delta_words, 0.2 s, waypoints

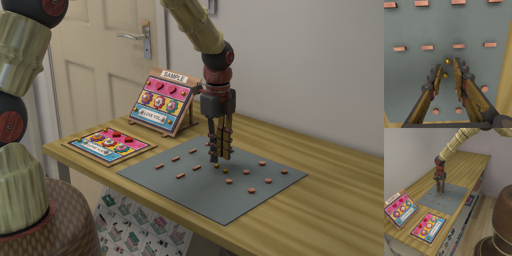R 53 670 1399, 0 100 1, 70 0 71, 24. Base. Camera 716, -1 39 92, 100 3 0

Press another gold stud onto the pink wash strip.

R down 6 near 1 tipaway 0 B500500500
